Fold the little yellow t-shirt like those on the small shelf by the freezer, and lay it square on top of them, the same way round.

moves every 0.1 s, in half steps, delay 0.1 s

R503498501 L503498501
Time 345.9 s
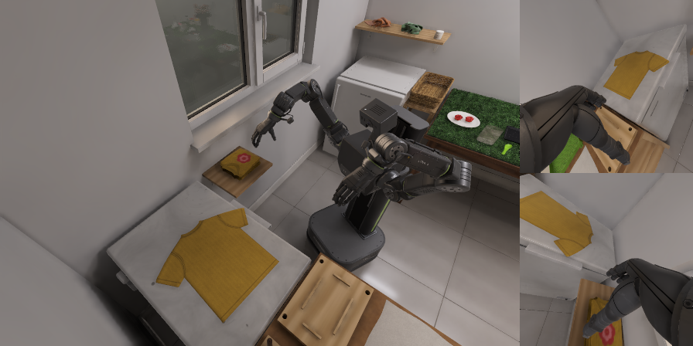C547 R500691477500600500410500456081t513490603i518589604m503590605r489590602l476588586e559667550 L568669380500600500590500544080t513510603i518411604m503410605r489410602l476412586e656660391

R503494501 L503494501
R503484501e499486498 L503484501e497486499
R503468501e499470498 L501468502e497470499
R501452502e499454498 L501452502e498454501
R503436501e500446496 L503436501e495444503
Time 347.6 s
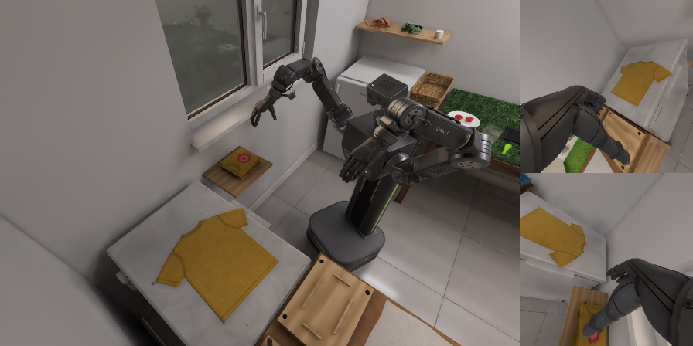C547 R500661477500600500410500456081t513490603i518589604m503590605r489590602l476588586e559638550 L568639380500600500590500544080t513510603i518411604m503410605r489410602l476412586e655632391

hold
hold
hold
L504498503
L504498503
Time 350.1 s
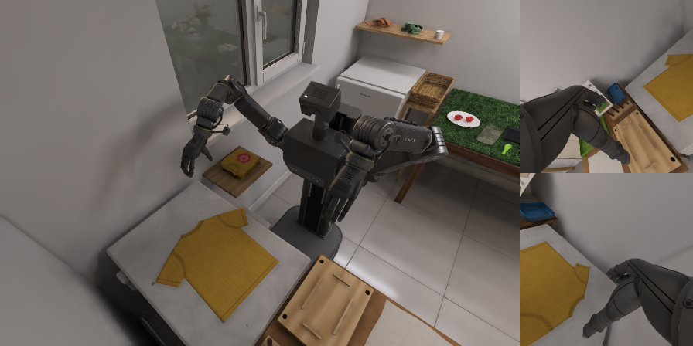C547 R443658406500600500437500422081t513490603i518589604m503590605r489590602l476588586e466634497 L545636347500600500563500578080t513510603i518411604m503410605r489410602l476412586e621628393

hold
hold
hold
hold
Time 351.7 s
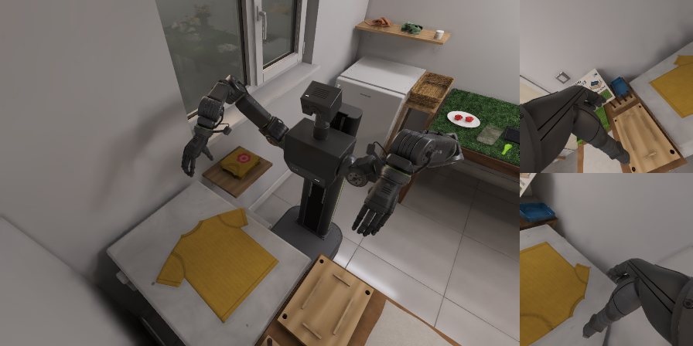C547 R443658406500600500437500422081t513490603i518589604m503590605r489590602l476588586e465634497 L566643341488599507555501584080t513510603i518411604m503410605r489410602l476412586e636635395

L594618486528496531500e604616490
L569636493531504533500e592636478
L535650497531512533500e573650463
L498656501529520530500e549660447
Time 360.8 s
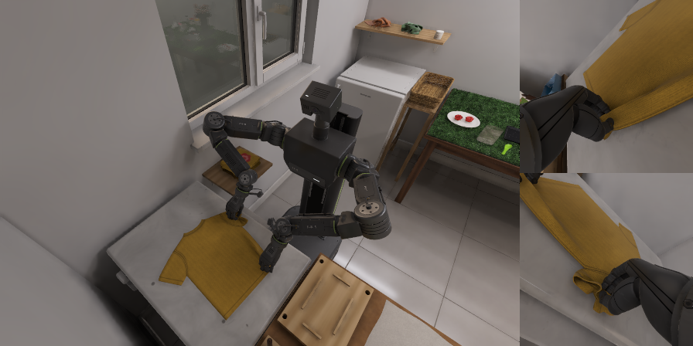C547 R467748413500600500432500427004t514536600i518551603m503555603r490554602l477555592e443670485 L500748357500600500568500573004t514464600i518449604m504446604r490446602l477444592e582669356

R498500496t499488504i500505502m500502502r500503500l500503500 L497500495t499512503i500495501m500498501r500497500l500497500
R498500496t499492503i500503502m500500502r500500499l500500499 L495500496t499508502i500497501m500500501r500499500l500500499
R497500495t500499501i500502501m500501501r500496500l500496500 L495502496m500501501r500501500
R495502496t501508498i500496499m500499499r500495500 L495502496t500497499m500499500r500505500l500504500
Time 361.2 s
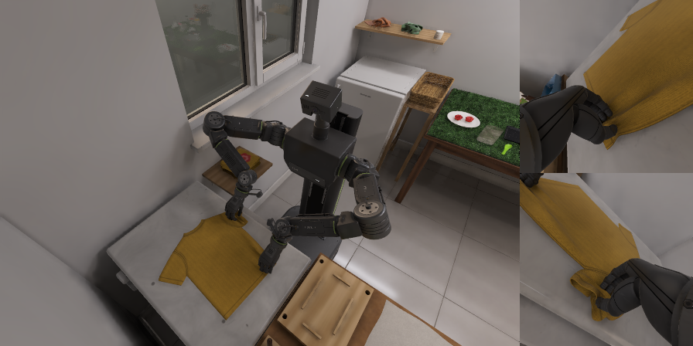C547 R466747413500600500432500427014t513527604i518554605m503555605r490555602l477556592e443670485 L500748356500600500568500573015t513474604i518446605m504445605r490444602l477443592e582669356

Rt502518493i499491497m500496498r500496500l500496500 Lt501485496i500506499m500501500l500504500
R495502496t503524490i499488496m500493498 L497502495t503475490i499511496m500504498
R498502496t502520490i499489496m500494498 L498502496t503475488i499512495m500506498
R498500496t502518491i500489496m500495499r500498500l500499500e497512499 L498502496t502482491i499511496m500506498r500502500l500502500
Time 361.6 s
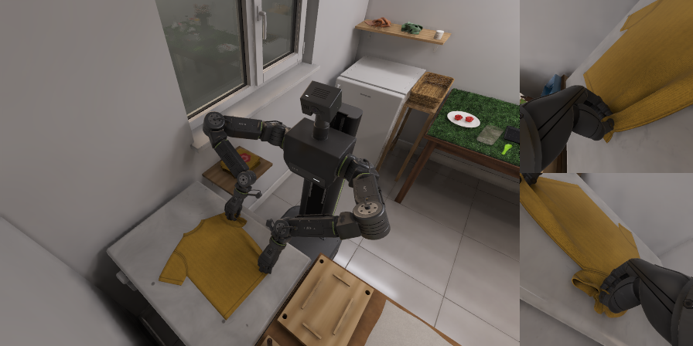C547 R465748412500600500432500427000t514538601i517550604m503550603r490551602l477552592e443670485 L499748355500600500568500573001t514463601i517450604m504448604r490449602l477447591e581670356

R498500496t503518490i500488495l500498500e495514503 L498500496
R498502496t503519490i500487495m500496499r500498500l500498500e496512500 L497500495t503483491i500512496
R495502496r500498500l500498500 L497502495t503481490i500514495m500506498r500502500l500502500
Ri499486495 L498502496
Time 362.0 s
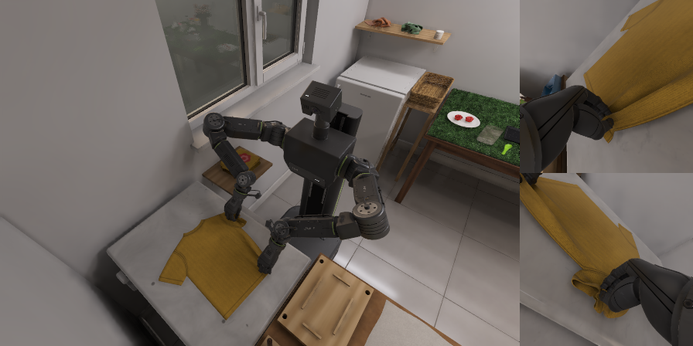C547 R465748411500600500432500427000t514539601i517550604m503548603r490549602l477550592e442671485 L498748355500600500568500573000t514462601i517450604m503449604r490451602l477449591e581670356

Rt502519490i499485495m501496499r500498500l500498500 L499502498
R499502498 Lr500501500l500501500
Rt503520489 Lm501506498
Ri500484494m500495498r500499500l500499500 L500502500t502480489
Rt503521488 Li500515494l500501500
Rr500499500 Lr500501500
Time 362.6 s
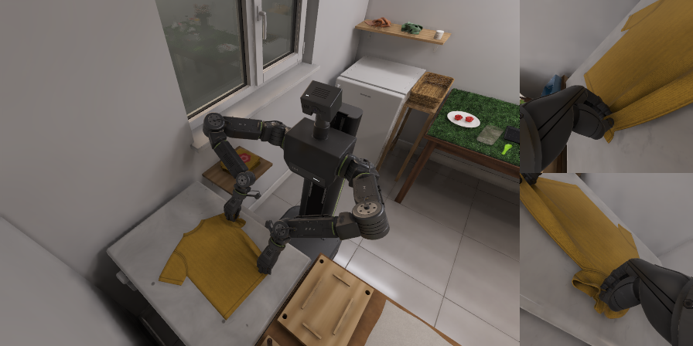C547 R464748411500600500432500427000t514539602i517550605m504547604r490546602l476547592e442672485 L498748354500600500568500573000t514462601i517450604m504450604r490453602l477451591e581670356

Lt502480489
hold
Lm500506498
hold
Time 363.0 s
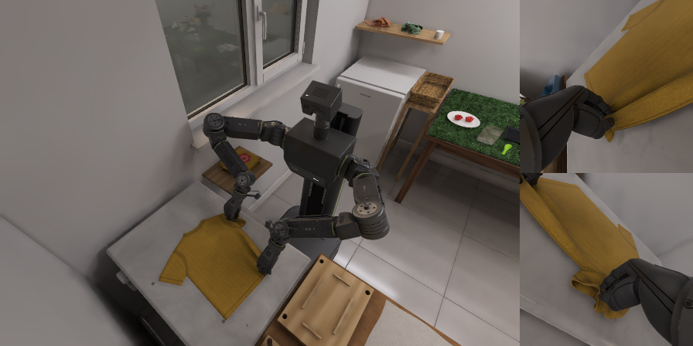C547 R464748411500600500432500427000t514539602i518550605m503547603r490545602l476547592e442672485 L498748354500600500568500573000t515462601i519450605m504450604r490454602l477452591e581670356

Rl500499500
L502502504498500501500t501483491i498514495m500504498r500499500
L505502504496500505500t499495498i498506498m500500499r500496500l500496500
L506500508492500506500t498509502i499498500m500495501r500493500l500493500
L509500509490500510500t498515503i499495500m500494501r500492500l501493500
L509500509488500511500t498516503i500495501m500494501l500494500
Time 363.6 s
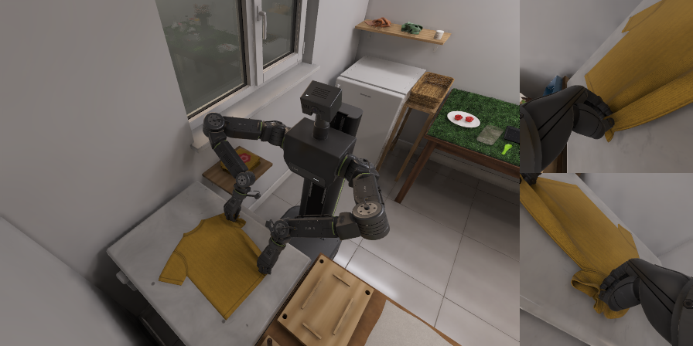C547 R464748411500600500432500427000t514539602i518550605m503547603r490545602l476546592e442671485 L498748354498600498568503573001t514463602i518449605m504450604r490450602l477449591e581670356

L509498509488500511500t499514502i500495501m500496501
L509498509488500511500t499511502i500498501m500498501
L510500510490500510500t500509501i500501500m500501500
L511500512491500509500t500507501i500501500m500501500
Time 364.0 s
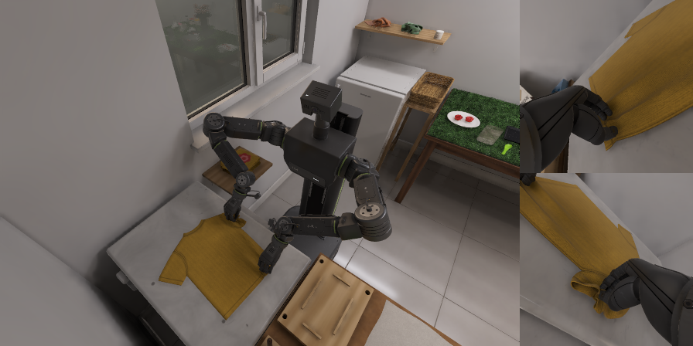C547 R464748411500600500432500427000t514539602i518550605m503547603r490545602l476546592e442671485 L499747355492599491568512573020t512477604i518444606m504444605r490445602l477443592e583671355

L515502515
L517502518
L519502519t500504501
L520504521
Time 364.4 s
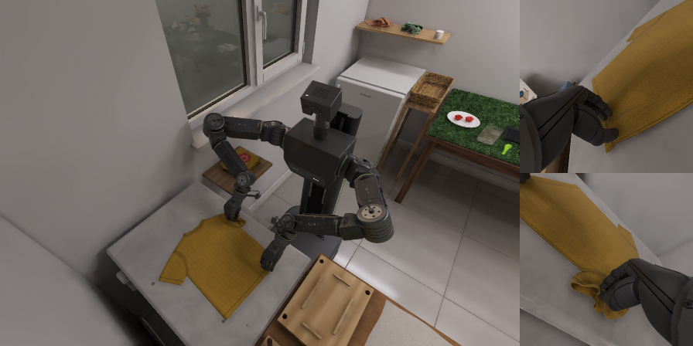C547 R464748411500600500432500427000t514539602i518550605m503547603r490545602l476546592e442672485 L501747357488599488567517572021t512479604i518445605m504445605r490445602l477443592e585672355

L520504521t501503501
L520504521
L520502521
L516504517503500496500t500504501
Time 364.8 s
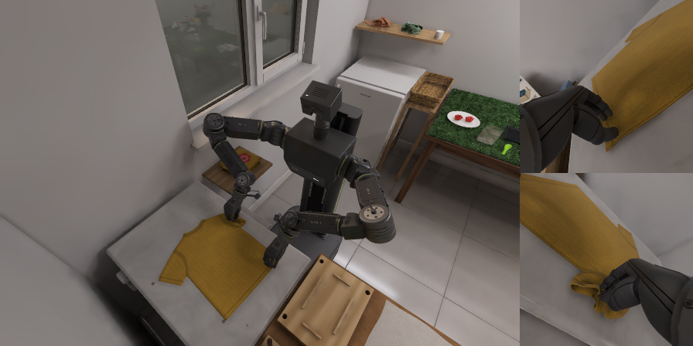C547 R464748411500600500432500427000t514539602i518550605m503547603r490545602l476546592e442672485 L504747360488599488567517572019t513477604i518445605m504445605r490445602l477443592e586673354

L510504510510500490500e496488505
L505506504517500484500e492482506
L500506500521500480500
L500506500520500482500
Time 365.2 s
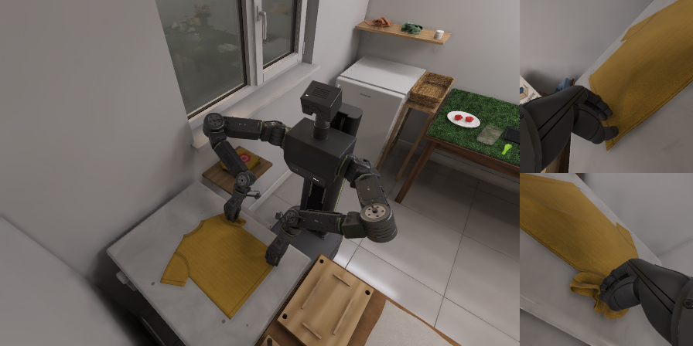C547 R464748411500600500432500427000t514539602i518550605m503547603r490545602l476546592e442672485 L506747362492599491568512573018t513476604i518445605m504445605r490445602l477443592e587671355

L500504500t499506501
hold
hold
hold
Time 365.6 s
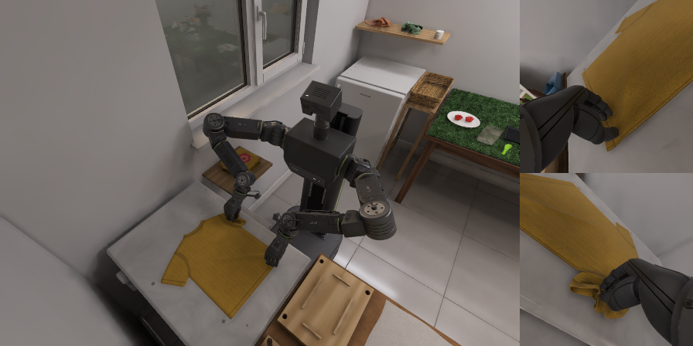C547 R464748411500600500432500427000t514539602i518550605m503547603r490545602l476546592e442672485 L506747362500600500568500573020t513478605i518445605m504445605r490445602l477443592e586669355

Lt500503501
L501502502
L502496504t500502500
L504490507
L508490514
L510492519t500499500
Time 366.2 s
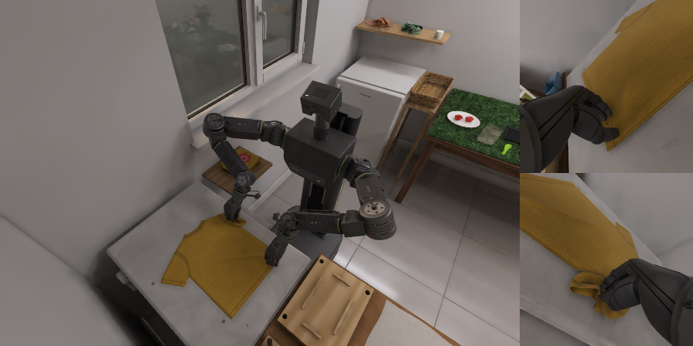C547 R464748411500600500432500427000t514539602i518550605m503547603r490545602l476546592e442672485 L506747363500600500568500573022t513479605i518445605m504445605r490445602l477443592e586669355

L510500519t500497500
L508506514
L505510509
L502510504
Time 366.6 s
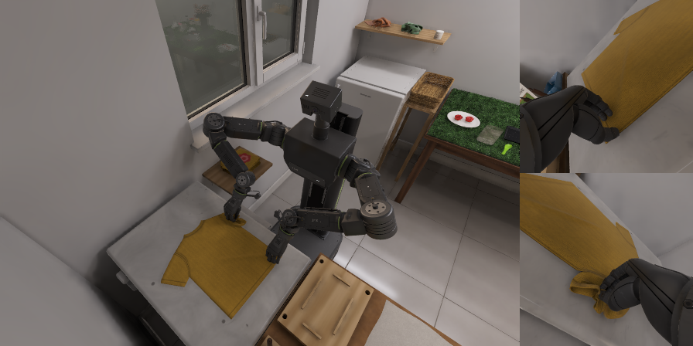C547 R464748411500600500432500427000t514539602i518550605m503547603r490545602l476546592e442672485 L507747365500600500568500573020t513478605i518445605m504445605r490445602l477443592e586669355

hold
Lt500498500i500501500r500502500l500503500
L500504500t500493498i500503499m500501499r500506500l500506500
L499504498t501487496i500506498m500503499l500506500
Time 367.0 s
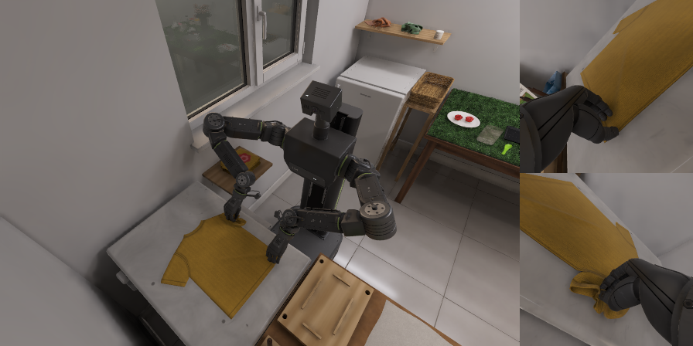C547 R464748411500600500432500427000t514539602i518550605m503547603r490545602l476546592e442672485 L507747366500600500568500573018t513476605i518445605m504445605r490446602l476444592e586669355

L498504496t502479493i500511497m500506499
L497502495t503475488i499514495m500507498
L497500495m500506498r500501500l501501500
L495500496t503482490i499513495m500505498r500502500l501502500
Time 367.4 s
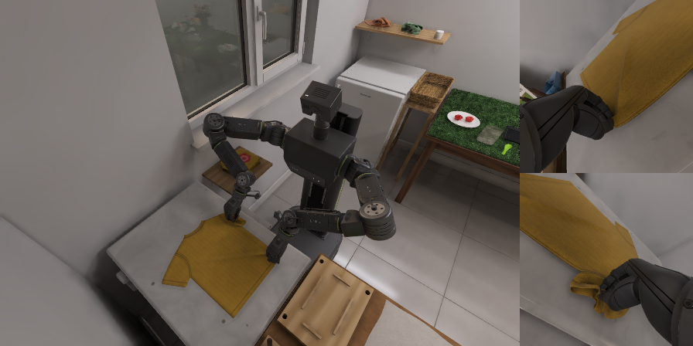C547 R464748411500600500432500427000t514539602i518550605m503547603r490545602l476546592e442672485 L507748365500600500568500573000t513462601i517450604m503451604r490451602l476449592e586670355

L495500496
L495502496t503482490i500514495m500505498r500502500l500502500
hold
Lt503481490m501505498r500501500l500502500
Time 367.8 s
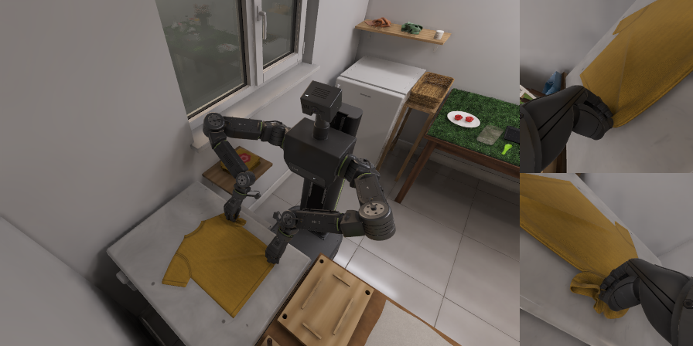C547 R464748411500600500432500427000t514539602i518550605m503547603r490545602l476546592e442672485 L506748364500600500568500573000t513462601i517450604m503451603r490453602l477451592e585670355

Li500515494m501505498r500501500
Lm501506498r500501500
Li499515494m500506498r500501500
Lt502481489r500501500l500501500
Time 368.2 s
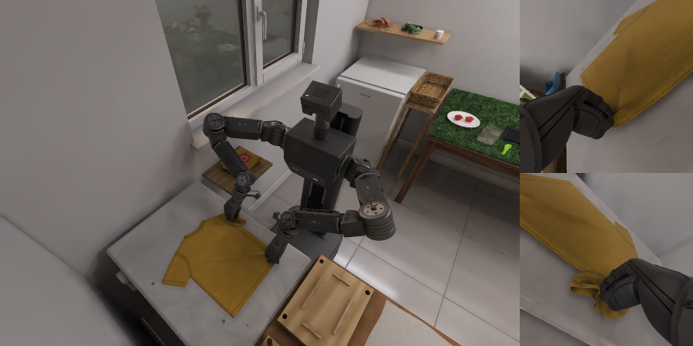C547 R464748411500600500432499427000t514539602i518550605m503547603r490545602l476546592e442672485 L506748364500600500568500573000t513461601i518450605m503452604r490455602l477453592e585670355

Lt502480489i497515494m500506497r500501500
Li498516494
L502502499
Lr500501500
Lm500507497l500501500
hold
Li498516493
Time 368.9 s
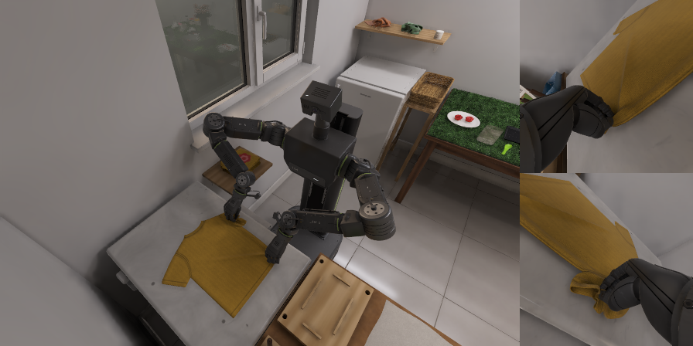C547 R464748411500600500432500427000t514539602i518550605m503547603r490545602l476546592e442672485 L506748364500600500568500573000t514460601i519451605m503453604r490456602l477454592e585670355

Lt503481489
Lr500501500
Li497516493
hold
R500496500 L500500500
R498484496501500497500 L499494498501500497500
R495470491503500496500 L498488496503500496500
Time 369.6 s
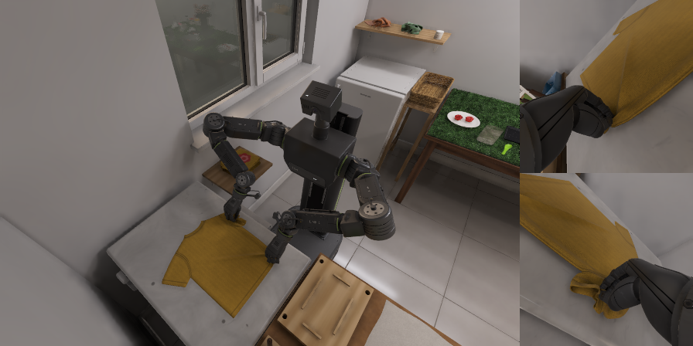C547 R464747411500600500432500427000t514539602i518550605m503547603r490545602l476546592e442672485 L506747364500600500568500573000t513459600i517451605m502453604r490457602l477455592e585670355

R492460486504500495500r500499500 L498482496504500495500e497484506
R490458485506500494500i499483493 L497480495504500495500e497482506
R489460483506500494500 L497480495506500494500
R485462481508498494500 L495482491508498494500
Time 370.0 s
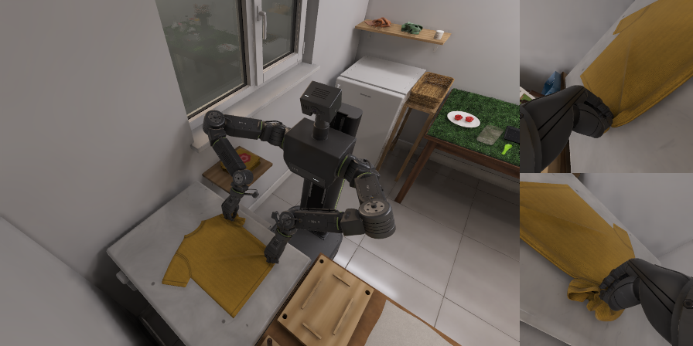C547 R463742409503600502432503427000t514540601i519550605m503547603r490545602l476546592e443669486 L505745363502600502568497573000t513459600i517451605m502453604r490457602l477455592e585668356

R483464477508498494500t502520489 L493484490508498494500
R481468474508498494500 L492486489510498493500
R479470473510500493500m500495498 L492486489510500493500
R478474471510500493500 L492486489510500493500
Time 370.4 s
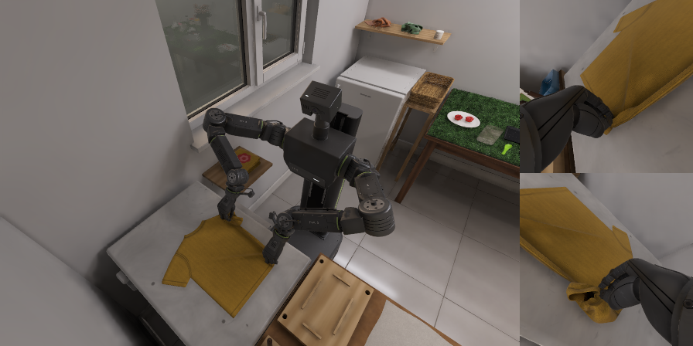C547 R460737405506600507433509426000t514541601i520550605m503547603r490544602l476546592e444666486 L504743362506600507567491574000t513459600i517451605m502453604r490457602l477455592e584666357

R477476469510500490500 L492488489510500490500
R476482467510498490500t502520488r500499500l500499500 L491490487510498490500
R476486467510498490500 L491492487510498490500
R476490467510498490500 L491494487510498490500
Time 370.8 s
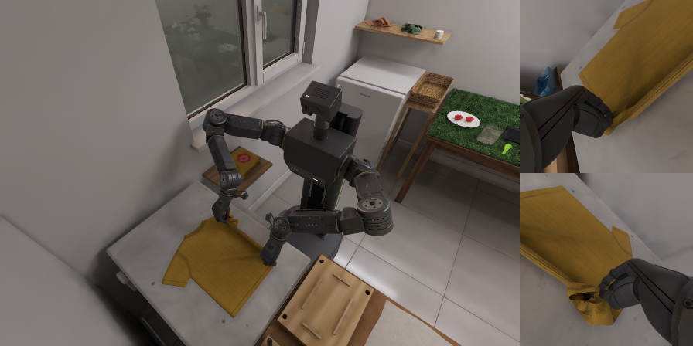C547 R456733400512598513434517427000t514541601i520550605m503546603r490544602l476546592e445664483 L503741360512599513566483573000t513459600i517451605m502453604r490457602l477455592e583666357

R473494467510498490500 L491496487510498490500
R475498466511498492500 L491498487511500492500
R476502467511500492500e509508457 L491498487511500492500
R477508469511500492500e511508456 L491500487511500492500
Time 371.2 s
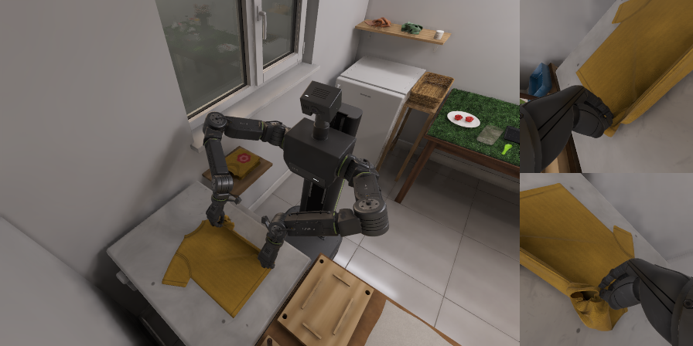C547 R452732395517597519436526428000t514541601i520550605m503546603r490543602l476545592e446665477 L501741358517597519564475572000t513459600i517451605m502453604r490457602l477455592e581667357

R477510469509500491500 L492502489510498490500e477508503
R478516471509498491500 L492504489510498490500e475508504
R479518473509498491500 L492504489511498492500
R480522475508498494500 L493506490510500493500
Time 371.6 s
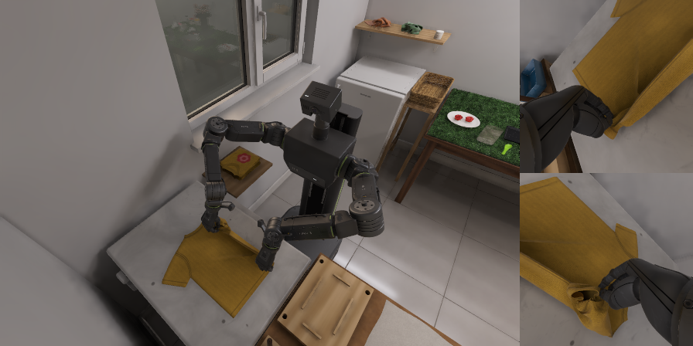C547 R448734390522594525438533429000t514541601i520550605m503546603r490543602l476545592e447667471 L499741356522594525562467571000t513459600i517451605m502453604r490457602l477455592e578668358

R482524475508500494500 L493508490508500494500l500501500
R484526479506500494500 L495510491506500494500
R486528482506500494500 L496510493506500494500
R488530486504500495500 L497510495506498494500
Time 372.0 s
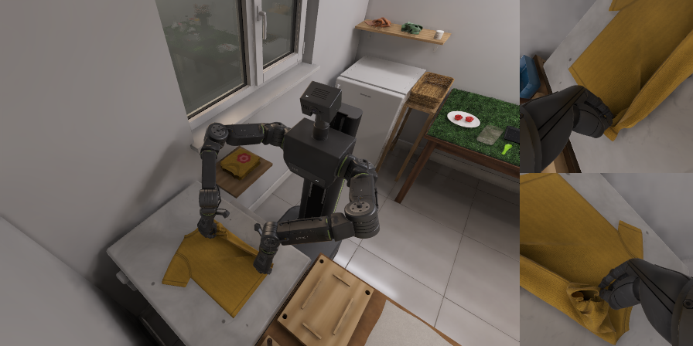C547 R445738386526592529440539431000t514541601i520550605m503546603r490543602l476545592e448671465 L498742354525592529561461569000t513459600i517451605m502453604r490457602l477455592e575670358

R491532487505500497500 L496510497
R494528492 L498508496503500496500
R497518495502500499500
hold
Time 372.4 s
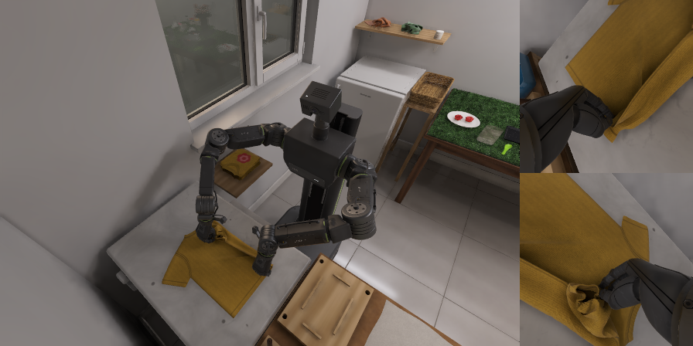C547 R443743384528591532440542432000t514541601i520550605m503546603r490543602l476545592e449675461 L498744353528591532559458569000t513459600i517451605m502453604r490457602l477456592e573672358

L501500502500500500500
hold
hold
R499498498496500505500t502516491i497485494m501497499r500502500l500502500 L499500498496500505500t503485492i500514494m501505498r500498500l500498501
R497498495492500506500t500500499i497496498m500505501r500508501l499507501 L497498495492500506500t501501500i500503498m501497500r499492501l499491501
